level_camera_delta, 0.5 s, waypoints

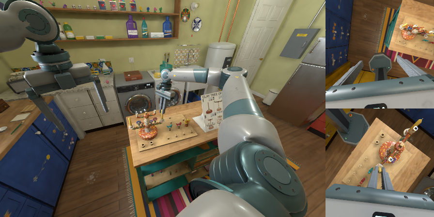R -3 476 616, -13 98 -15, -74 0 67, 13. L -272 248 292, 0 100 0, 73 0 68, 128. Camera 677, 0 59 81, 100 0 0

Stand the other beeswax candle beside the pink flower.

R500519501501499500495 L500500500
